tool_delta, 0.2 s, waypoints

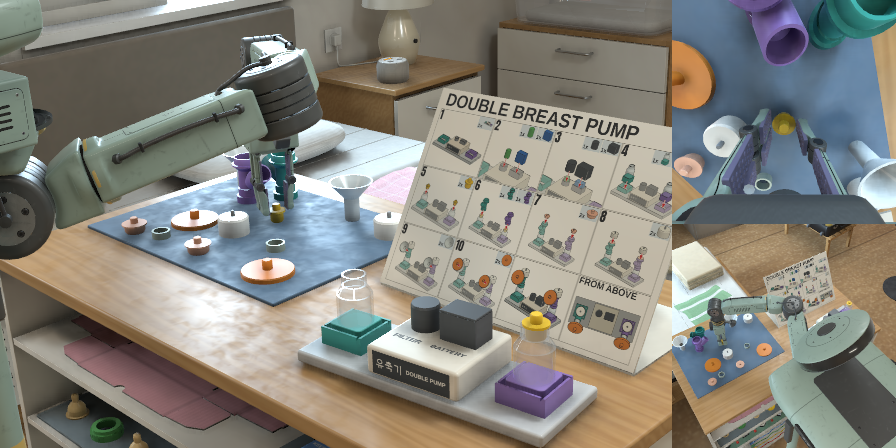R -134 589 1682, 0 100 0, 95 0 32, 32. Base. Camera 634, -2 35 93, 100 5 0

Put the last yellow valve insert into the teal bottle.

R500500500501501500468 B500500500
